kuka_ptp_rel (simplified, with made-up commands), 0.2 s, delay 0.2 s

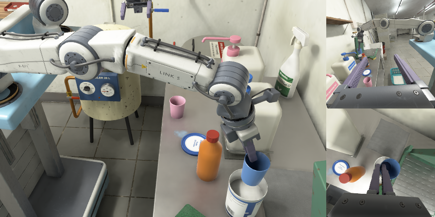R joints 10 68 31 13 62 141, 969 -252 203, 35 15 -92, 43 -90 2, 5. L joints 47 37 119 54 101 16, 580 224 328, 17 -98 -7, -98 -17 -7, 80. Torso joints 748. Camera 834 -744 744, -12 75 -65, 99 16 0

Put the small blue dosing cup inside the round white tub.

R: PTP_REL {A1 0.03, A2 0.16, A3 -0.13, A4 0.02, A5 -0.03, A6 -0.04}
R: GRIP(5.7)
